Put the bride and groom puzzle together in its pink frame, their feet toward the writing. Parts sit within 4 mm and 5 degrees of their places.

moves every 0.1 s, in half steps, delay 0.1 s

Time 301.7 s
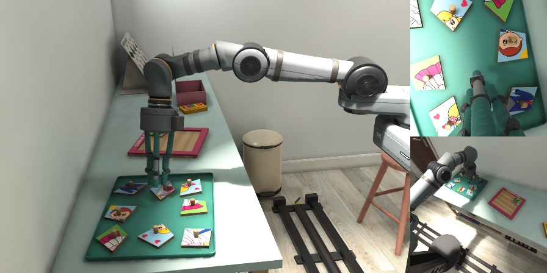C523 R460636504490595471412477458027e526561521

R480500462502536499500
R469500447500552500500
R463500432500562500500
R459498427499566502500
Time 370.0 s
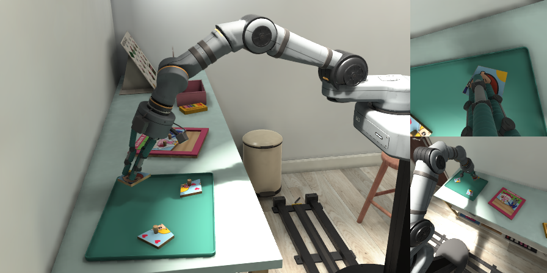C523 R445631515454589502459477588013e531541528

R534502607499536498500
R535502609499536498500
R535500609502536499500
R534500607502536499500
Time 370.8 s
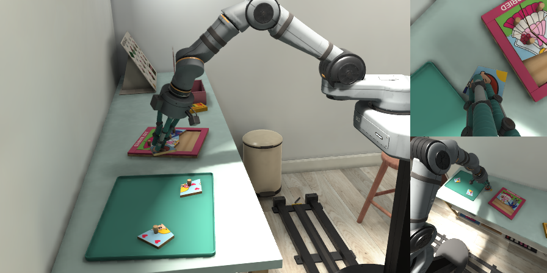C523 R459631562462590524509478597013e537532546

R535500609502536499500
R535500609502534499500
R534500607500534500500
R532500607500536500500
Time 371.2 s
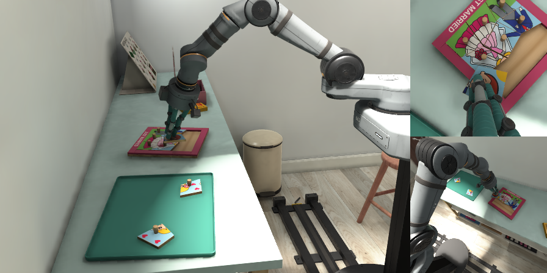C523 R467631585470590533534478592013e538532557

R535502609500536500500
R534500605500534500500
R533500601500534500500
R527506584502534499500
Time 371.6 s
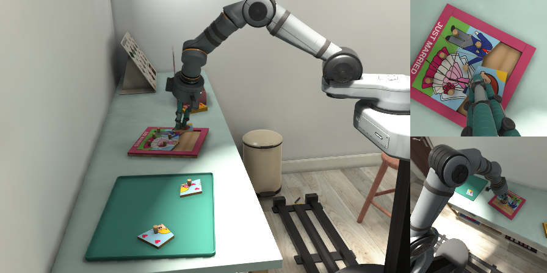C523 R474631609479590539557479580013e538535568

R522516565502530499500
R511524536502520499500
R505528515
R501518502
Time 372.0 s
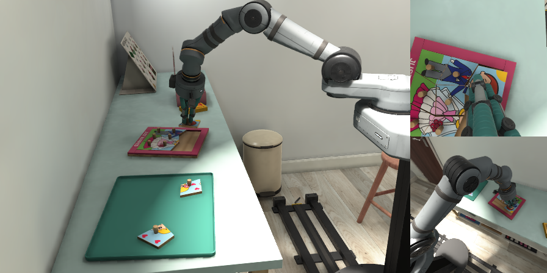C523 R478635620488590542571478567013e536541572

R499506498
R499500498500500500500
R500500500
hold
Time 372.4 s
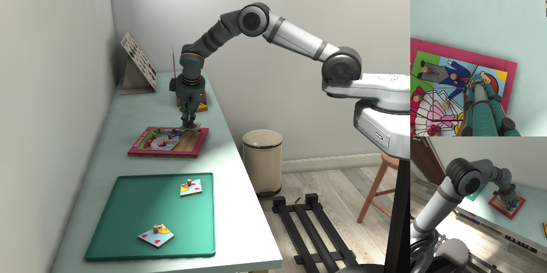C523 R478637621488590542571478567013e536542572

hold
R500504500
R500508500
R499512502
R499512502
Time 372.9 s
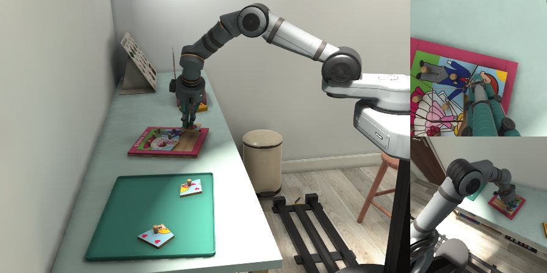C523 R478638621488590542571478567013e535543572

R499510502
R500510500
R500512500
R500512500
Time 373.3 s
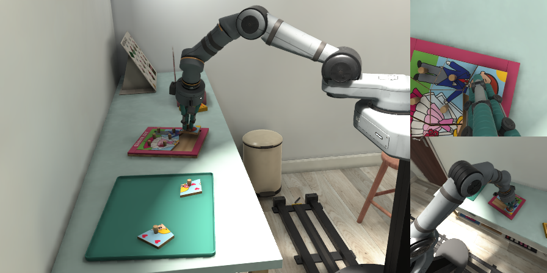C523 R478641621488590542571478567013e535544572

R499512502
R500510500
R500510500
R500510500
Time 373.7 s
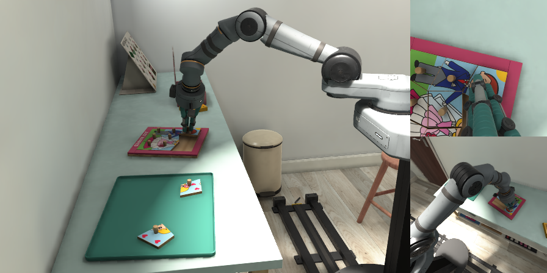C523 R478643621488590542571478567013e534546573

R501508502
R501506502
R501504502
hold
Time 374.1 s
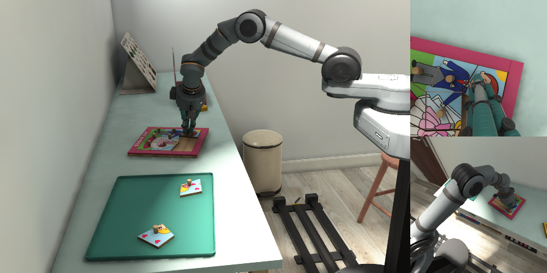C523 R478644621488590542571478567013e534546573

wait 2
R501502502500502500510
R501502502500502500505
R500500500500500500500
hold
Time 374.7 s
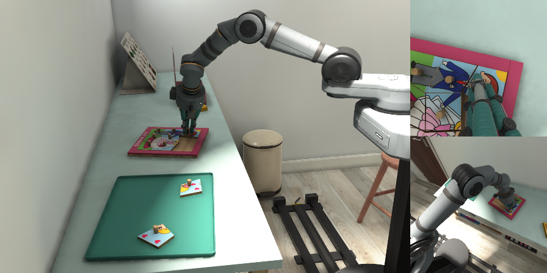C523 R478644622488590543571478567018e534547573

R500498500500500500509
R500486500
R499470498
R499464484
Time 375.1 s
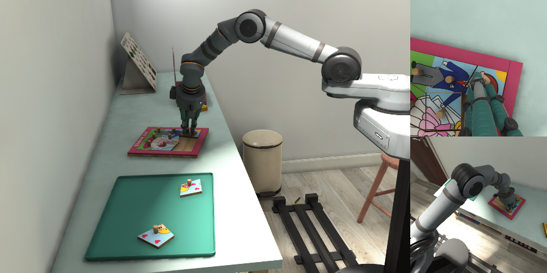C523 R478642622488590543571478567027e534545573

R502468464498500499500
R500482437493500498500
R501494414491500497500
R502500397488500495500
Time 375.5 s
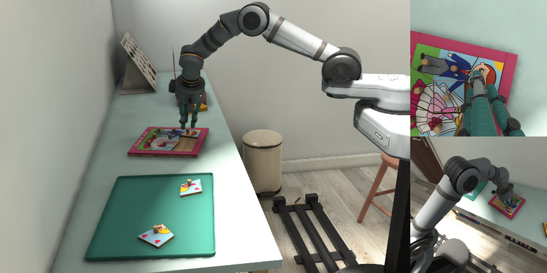C523 R478637614488591540571479567027e535540569

R505500392488502495500
R504502390488502495500
R504502390488500495500
R505500392486500496500
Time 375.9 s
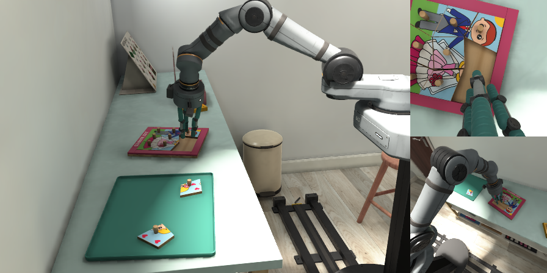C523 R479637588491594532571483569027e534536555

R504500388486500496500
R502500391488502495500
R502500391488502495500
R502500391486500496500e500500458
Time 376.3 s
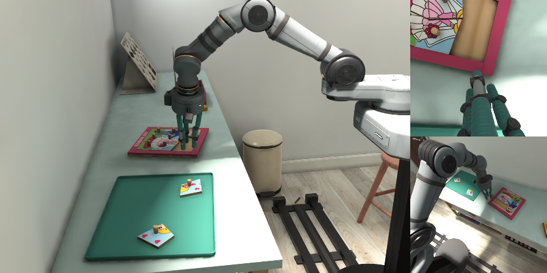C523 R480637564494597523571487570027e534534544

R502500391487500498500e500502458
R503500393487502498500e497504457
R504502390488502495500
R503502399488500495500
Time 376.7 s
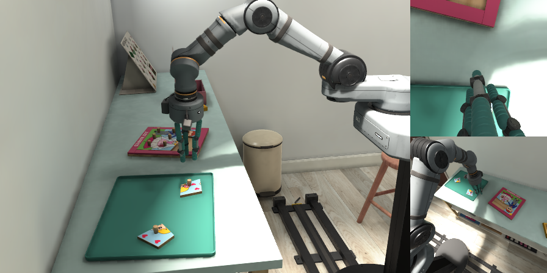C523 R481637540497599514571492570027e534535534

R502504410489500497500
R502508437491500498500
R501510462
R499506484
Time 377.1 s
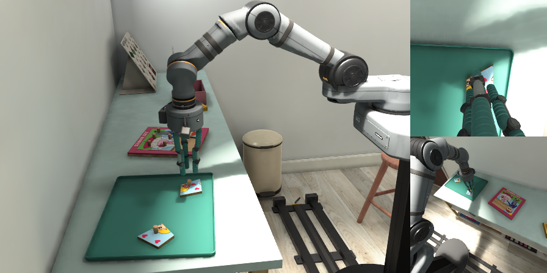C523 R481638523499600508571495570027e533537527

R500502494
hold
hold
hold
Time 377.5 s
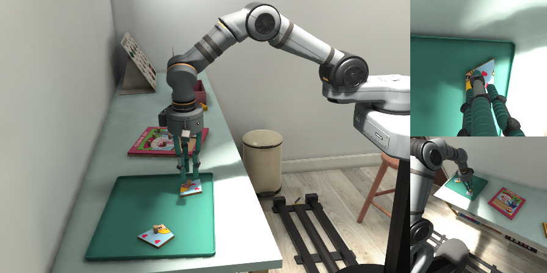C523 R481639522499600507571496571027e533537526

hold
R499500502
hold
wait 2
R500506500
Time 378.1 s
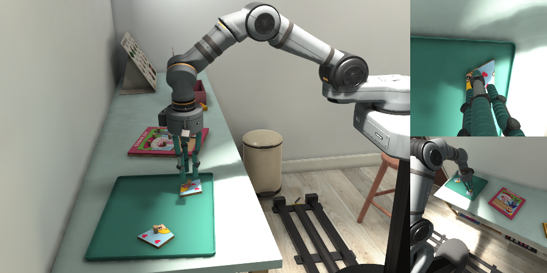C523 R481639522499600507571496571027e533537527

R502514499499500498500
R502524499
R502528499
R502524499
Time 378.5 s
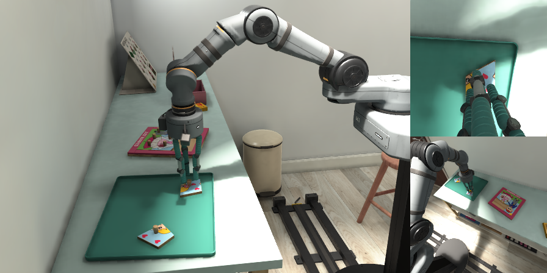C523 R481643522500600507571495571027e531540527

R500516500
hold
R500502500
R500500500498500501473
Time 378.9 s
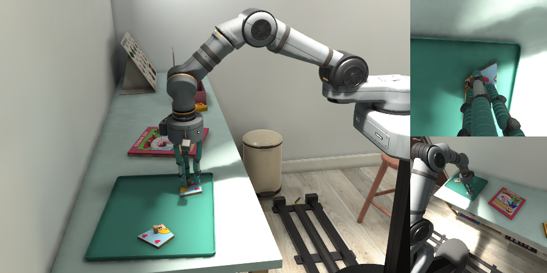C523 R481645522500600507571495571027e531541526

hold
R500500500500500500500
R500500500
hold
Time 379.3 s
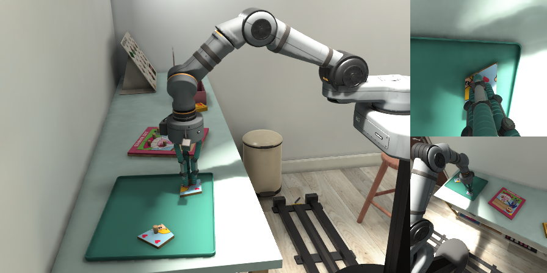C523 R481645522500600506571496571012e531541527

hold
hold
hold
R500484500
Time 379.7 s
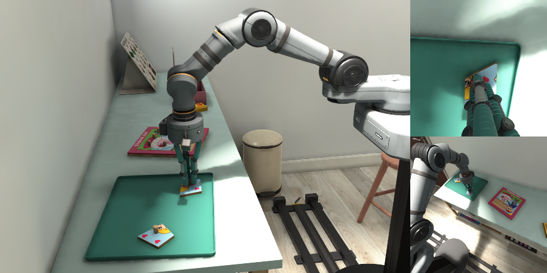C523 R481645522500600506571496571011e531541527

R499468504500498500500
R499454517500490500500
R498452534500482500500
R497468559499474498500
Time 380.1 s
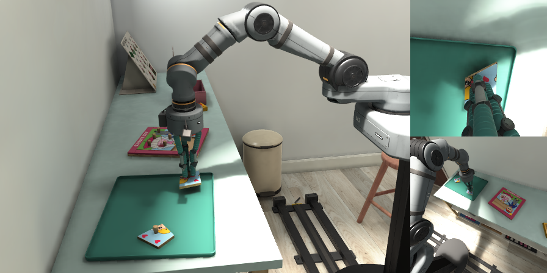C523 R481637526499600506565496576011e533536530

R495488581499468498500
R493500594500466500500
R494502598500468500500
R494500598500468500500
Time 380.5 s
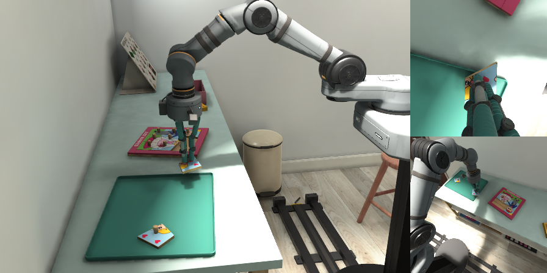C523 R480635545498600506545496589011e534535542

R492500598500466500500
R493500602500466500500
R495502600500466500500
R494500598500466500500
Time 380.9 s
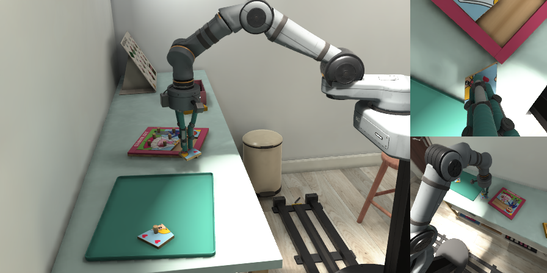C523 R478635566497600505521496598011e534537556

R492500598500466500500
R493500600500468500500
R493502600500468500500
R494502598500466500500
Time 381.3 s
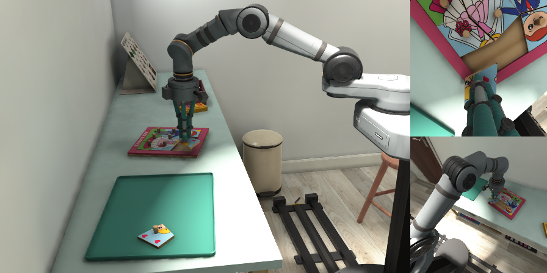C523 R477635588496600503497497600011e534544570

R495502593500466500500
R494508577500468500500
R495516558502472499500
R495526533502480499500
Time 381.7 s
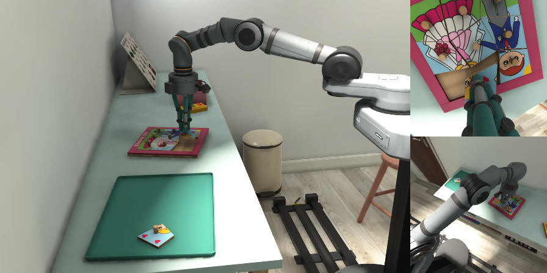C523 R476637605496600502474497596011e533557581

R496528516
R497520505501498502500
R498506501501498502500
hold
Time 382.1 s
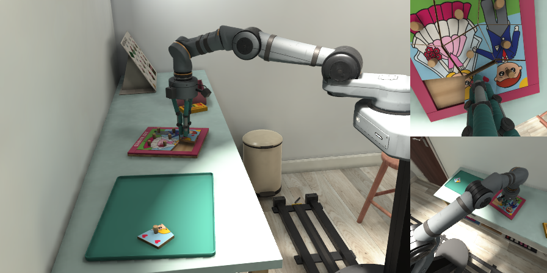C523 R476641607495600502469497595011e533560582

hold
hold
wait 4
R499500498
R498500494501500502500
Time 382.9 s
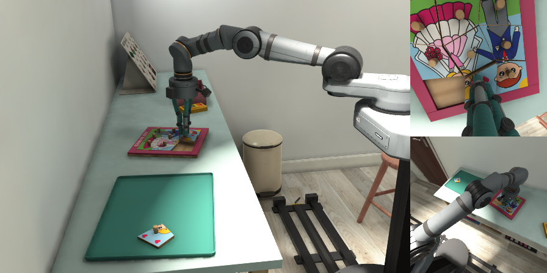C523 R475641607495600502469496595011e533560582

R498502494
R499506498
R500512500
R500512500
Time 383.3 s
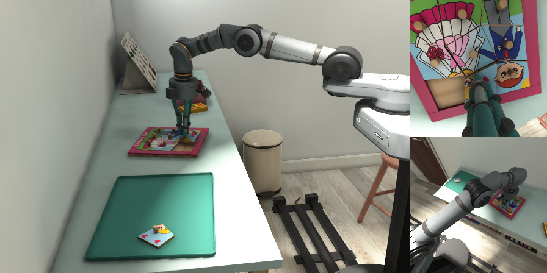C523 R475642606494600503469496595011e533559581

R499508502
R499504502
R501504502
R501504502
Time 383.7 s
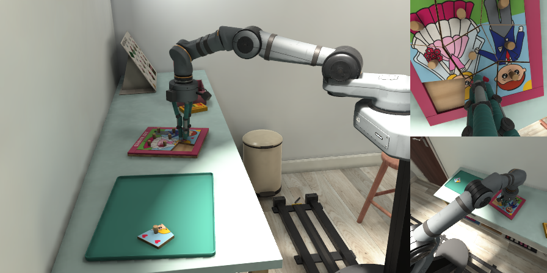C523 R475644606494600502469496595011e533560582

hold
hold
R499504504501498502500
hold
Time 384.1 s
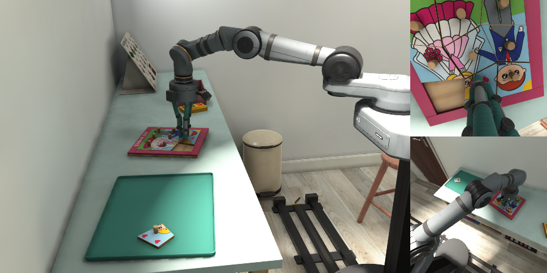C523 R475644606494600502469496595011e533560582

hold
hold
R498502501500500500500
hold
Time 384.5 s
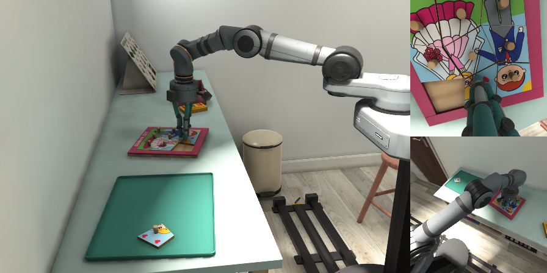C523 R475644607494600502469496595011e533559582

hold
hold
R500500500
hold
hold
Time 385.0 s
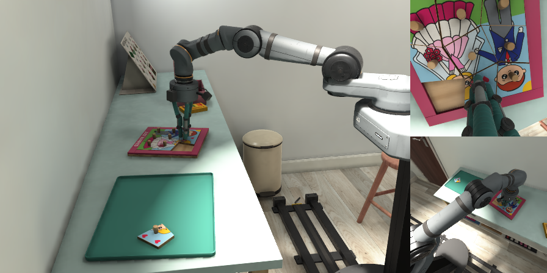C523 R475644607494600502469496595011e533559582

hold
R500500500500500500510
R500500500500500500507
hold
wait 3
